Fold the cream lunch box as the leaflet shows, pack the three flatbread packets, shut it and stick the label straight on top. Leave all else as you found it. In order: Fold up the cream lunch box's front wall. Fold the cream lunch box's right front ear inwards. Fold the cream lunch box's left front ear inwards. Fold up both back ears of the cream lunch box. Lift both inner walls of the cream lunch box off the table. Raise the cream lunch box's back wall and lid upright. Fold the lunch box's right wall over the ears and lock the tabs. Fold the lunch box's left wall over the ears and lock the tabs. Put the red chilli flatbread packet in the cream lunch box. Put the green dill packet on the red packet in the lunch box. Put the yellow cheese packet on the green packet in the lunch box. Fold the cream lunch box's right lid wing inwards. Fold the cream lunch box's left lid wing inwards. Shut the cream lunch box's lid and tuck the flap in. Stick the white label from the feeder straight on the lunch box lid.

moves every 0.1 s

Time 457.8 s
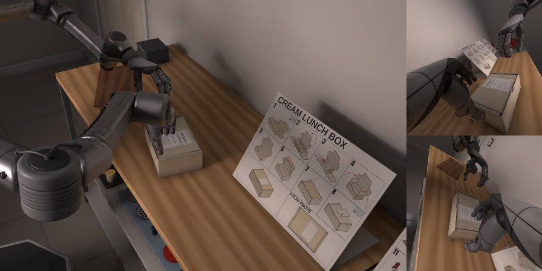C538 R474691490503599511511489599065t512510634i525592635m507592635r489592632e436629380 L460694556524587458416541537073t511496634i525408636m507407636r488407631e354636628

R506480456505514500500 L474480521519507504500t499506500i500489500m500489500r500489500
R505481459505513500500 L474480520519507504500t499509500i500489500m500489500r500489500
R503488474503508500500 L474480520519507504500t498510499i500489499m500489499r500490500
R501496490 L475481518517507504500t499509498m500490499r501491500
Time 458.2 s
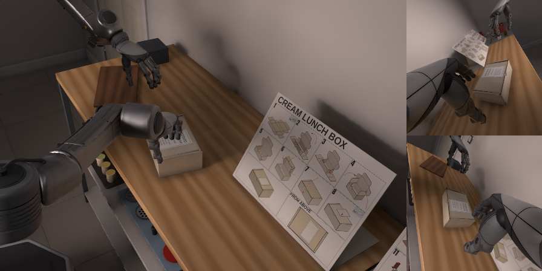C538 R477683475505598517527482595069t512508634i525593635m507594635r489594632e426624366 L449686566518597481419525553096t509505634i525393636m507393636r488393632e352607627

R500500500 L484488513511504503500t499505499i500494499r501494500
L494496506505502502500
Lt500501500
hold
